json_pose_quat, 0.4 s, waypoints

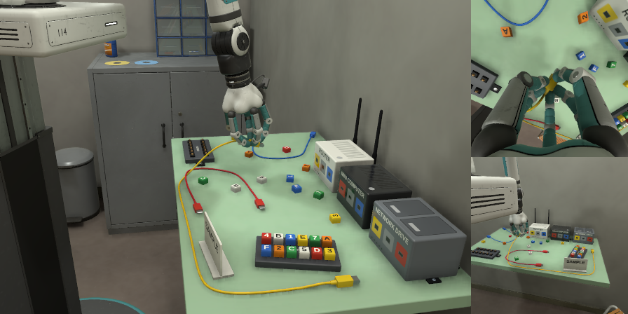R 473 230 100, 19 11 -98, 14 -99 -8, 13, tips 0 -14 145, 22 -8 146, 8 12 145, -8 12 145, -13 -5 145. Base. Camera 658 -753 472, -20 90 -39, 97 23 1
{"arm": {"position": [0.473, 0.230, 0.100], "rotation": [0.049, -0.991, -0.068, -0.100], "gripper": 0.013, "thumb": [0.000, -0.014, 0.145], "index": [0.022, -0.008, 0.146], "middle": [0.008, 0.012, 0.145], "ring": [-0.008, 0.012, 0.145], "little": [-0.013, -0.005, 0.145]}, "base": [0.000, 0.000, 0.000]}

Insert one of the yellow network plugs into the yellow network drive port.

{"arm": {"position": [0.463, 0.216, 0.120], "rotation": [0.050, -0.991, -0.068, -0.104], "gripper": 0.000, "thumb": [0.000, -0.008, 0.142], "index": [0.009, -0.003, 0.140], "middle": [0.002, 0.004, 0.140], "ring": [-0.003, 0.003, 0.140], "little": [-0.004, -0.001, 0.140]}}
